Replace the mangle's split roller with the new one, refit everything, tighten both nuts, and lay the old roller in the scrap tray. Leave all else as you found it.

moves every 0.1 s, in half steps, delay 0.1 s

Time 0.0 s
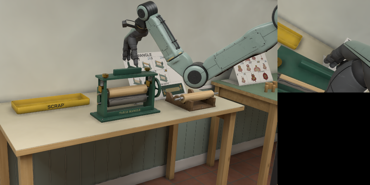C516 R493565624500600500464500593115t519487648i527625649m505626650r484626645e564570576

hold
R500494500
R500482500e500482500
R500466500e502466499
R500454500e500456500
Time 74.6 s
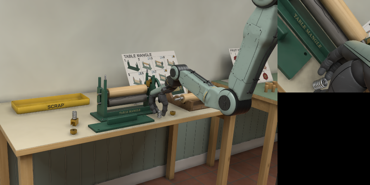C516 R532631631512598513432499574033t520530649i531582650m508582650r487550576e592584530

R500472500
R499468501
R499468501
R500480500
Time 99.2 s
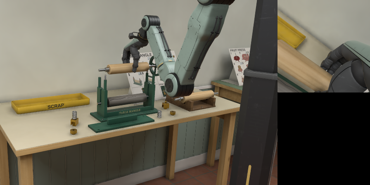C516 R495577645500600501446499584039t520527649i531585650m508585650r487552568e544578566

R581466564
R586484568
R586494568
R584500567
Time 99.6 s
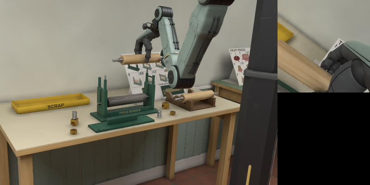C516 R511569659500600500446500584039t520527649i531585650m508585650r487552568e549573578

R584502567
R585504565
R585504565
R585502565
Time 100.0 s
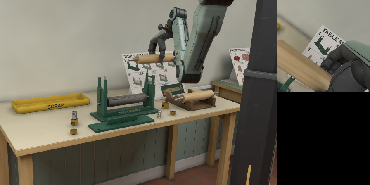C516 R530571674500600499446501584039t520527649i531585650m508585650r487552568e558569586

R585502565
R582502566
R582504566
R583508565
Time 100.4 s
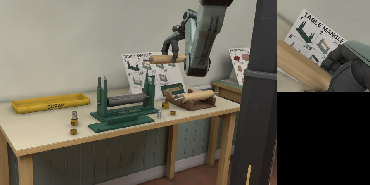C516 R549573690500600499446501584039t520527649i531585650m508585650r487552568e567562595

R583516565
R578528562
R568546554
R557566544
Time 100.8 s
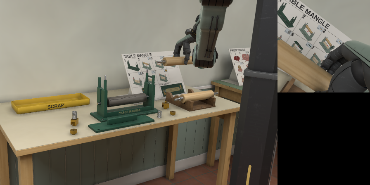C516 R568578704500600499446501584039t520527649i531585650m508585650r487552568e576553603

R537584529
R518596514
R503600503
R498598499
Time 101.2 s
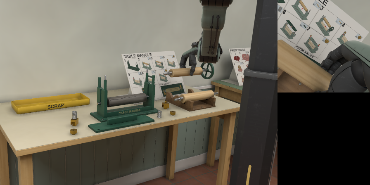C516 R577598712500600499446501584039t520527649i531585650m508585650r487552568e580549606

R497584497
R496562498
R496530498
R496504498
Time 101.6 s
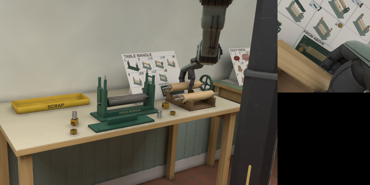C516 R577617712500600499446501584039t520527649i531585650m508585650r487552568e580550605

hold
hold
hold
hold
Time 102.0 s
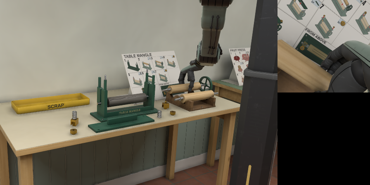C516 R577619712500600500446500584039t520527649i531585650m508585650r487552568e580550605

R501512498
R501532498t503529492i498485496m499485495
R501526498t501510498i499495499m500495499
R500508500t500499500i500501500m500501500
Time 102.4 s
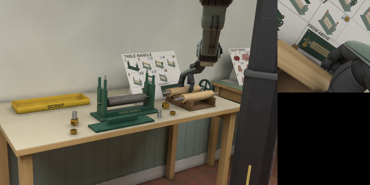C516 R577624711500600500446500584040t520526649i531584650m508585650r487552568e580549606

hold
Rt500501500i500502500m500502500
Rt500501500
Rt500500499i500503500m500503500
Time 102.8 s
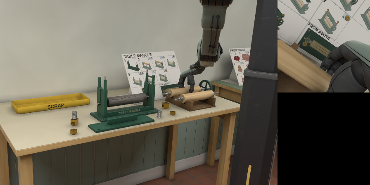C516 R577624712500600500446500584045t520522649i531586650m508586650r487552568e580548606

Rt500496499i500506500m500506500r500498503
Rt500493499i500509500m500509500r500497507
Rt500489500i500511500m500511500r500497508
Rt500494500i500507500m500507500r500498508
hold
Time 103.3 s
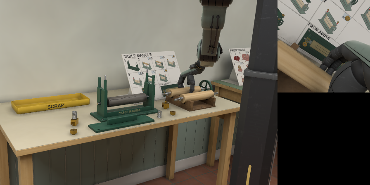C516 R577624712500600500446500584061t520516648i531595650m508595650r487549574e580548606

Rt500501500r500500503
R501500498r500500502
R501502498
hold
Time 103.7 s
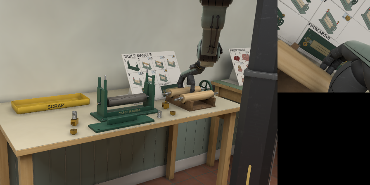C516 R577624711500600500446500584066t520513648i531598650m508599650r487548579e580548606

hold
hold
R500474500t500503500i500499500m500499500
R500444500t500507500i500497500m500497500r500500498
R500420500t500502500i500499500m500499500r500501500
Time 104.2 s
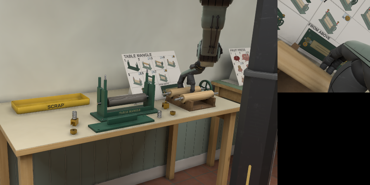C516 R577622711500600500446500584066t520514648i531598650m508599650r487548580e580549606

R497406497t500499500r500500501
R486404487r500500501
R471410476
R451428461
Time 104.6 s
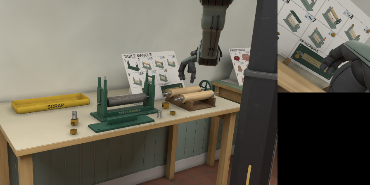C516 R576603710500600501446499584063t520516648i531597650m508597650r487548580e579553603

R437444450497500501500
R427460442
R420470439
R419480436
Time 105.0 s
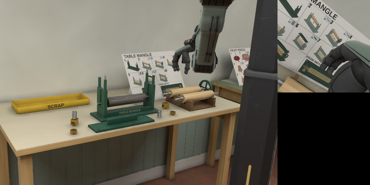C516 R563589700500600501447499585063t520515648i531597650m508598650r487548580e573561596

R419486436
R417488435
R417488435
R420488434
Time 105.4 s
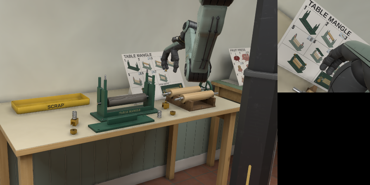C516 R545585686500600501447499585063t520515648i531597650m508598650r487548580e565569587

R420486434
R419486436
R417486435
R417488435
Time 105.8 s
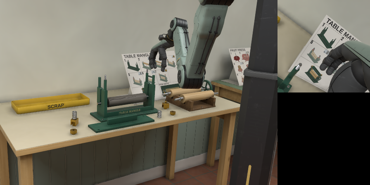C516 R528582672500600501447499585063t520515648i531597650m508598650r487548580e557574578

R419488436
R419490436
R419494436
R421506437
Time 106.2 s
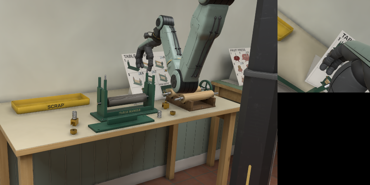C516 R509579657500600501447500585063t520515648i531597650m508598650r487548580e550577571

R424520439
R437546449
R453572462
R476590481
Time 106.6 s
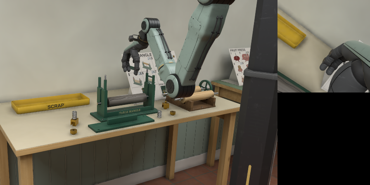C516 R493584644500600500447500585063t520515648i531597650m508598650r487548580e545580561

R493596495
R502586501
R502568501
R502538501
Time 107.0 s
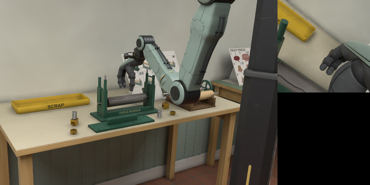C516 R489604641500600499446501584063t520515648i531597650m508598650r487548580e549583552

R502512501
hold
hold
hold
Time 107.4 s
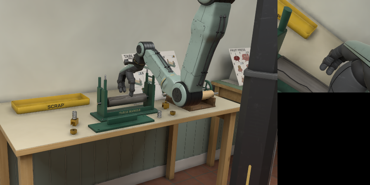C516 R490609641500600500446500584063t520515648i531597650m508598650r487548580e551584550

R500516500
R500532500
R501540498
R501540498t500502500i500498500m500498500
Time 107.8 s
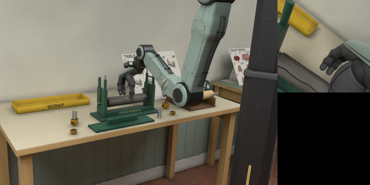C516 R490614641500600500446500584063t520515648i531597650m508598650r487548580e551584549

R500532500t500505500i500495500m500495500
R500522500
R502512501t500505500i500495500m500495500
Rt500504500i500495500m500495500
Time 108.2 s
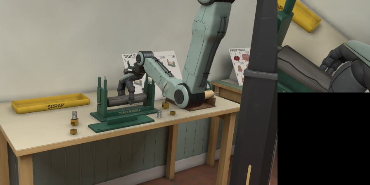C516 R490620641500600500446500584055t520519648i531593650m508593650r487548580e552585547

R500500500i500495500m500495500
Rt500503500i500495500m500495500
Rt500503500i500495500m500495500
Rt500503500i501500500m499500500
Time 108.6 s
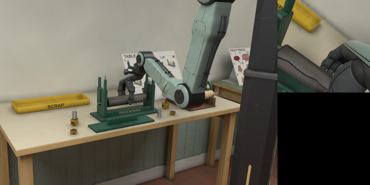C516 R490620641500600500446500584046t520523648i531588650m508588650r487548580e552585547

Rt500504500i500501500m500501500
R501500498t501512498i499494499m500494498r500500498
Rt502525494i498485497m500486496r500500496
Rt503536489i498479495m499480493
Rr500500496
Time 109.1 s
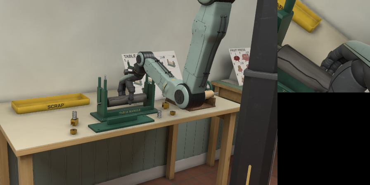C516 R490620641500600500446500584042t520526648i531587650m508587650r487548578e553585547

Rt503536489i498480495m499480494r500500497
Rm499481494r500500497
Rr500501497
hold
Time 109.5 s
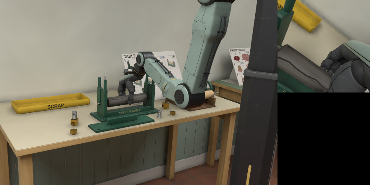C516 R490621641500600500446500584040t520526648i531585650m508585650r487549574e552585547

R500496500r500501497
hold
Rt504537488r500501497
hold
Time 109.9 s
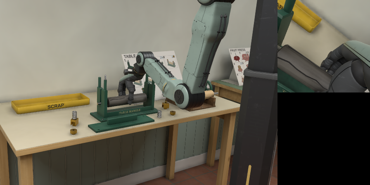C516 R490620641500600500446500584040t520526649i531585650m508585650r487550570e552585547

hold
R500490500r500501499
R500480500
R500464500
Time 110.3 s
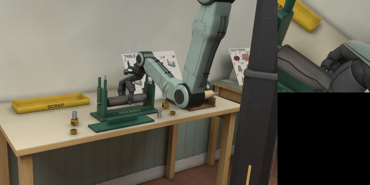C516 R490620641500600500446500584040t520526648i531585650m508585650r487551568e552585547

R500450500
R500440500
R500440500
R500444500
